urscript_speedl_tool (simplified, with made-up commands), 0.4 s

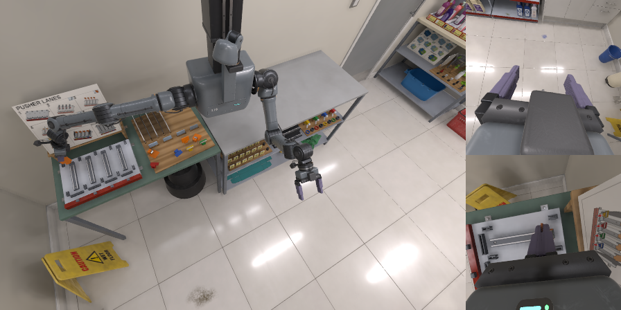R -966 1109 585, -42 88 -22, -47 0 88, 3. L 408 928 330, 27 62 -74, -94 0 -34, 94. Base. Camera 2075, 4 87 50, 100 -4 0

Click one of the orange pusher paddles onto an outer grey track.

right: speedl(in_tool([-0.021, -0.002, 0.032, 0.00, 0.00, 0.00]), a=5)
right: rq_move(255)
left: speedl(in_tool([0.000, 0.000, 0.000, 0.00, 0.00, 0.00]), a=5)
left: rq_move(0)
set_base([0.000, 0.000, 0.000])
